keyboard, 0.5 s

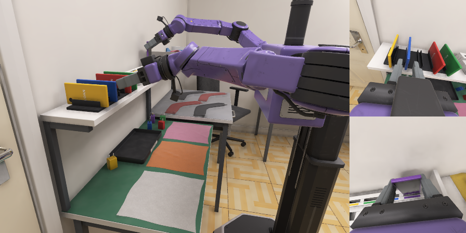R -145 60 1288, -81 56 17, 20 0 98, 64. L -148 132 632, -92 35 20, 21 0 98, 29. Base. Camera 1254, 1 35 94, 100 -2 0

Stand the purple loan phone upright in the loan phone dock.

R> d1 f3 x10
